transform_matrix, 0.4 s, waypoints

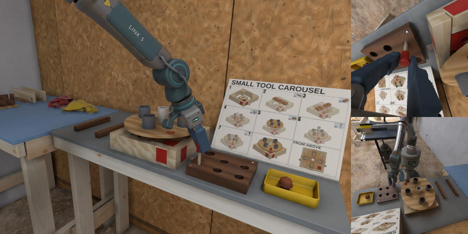R 668 -271 911, 42 -19 -89, 59 80 10, 23. Camera 102 -562 1182, 79 55 -28, 58 -82 4
matrix: -0.691 0.587 0.422 0.668 0.564 0.803 -0.193 -0.271 -0.452 0.104 -0.886 0.911; gripper: 0.023

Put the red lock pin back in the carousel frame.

matrix: -0.723 0.540 0.431 0.670 0.524 0.835 -0.167 -0.240 -0.451 0.105 -0.886 0.976; gripper: 0.000
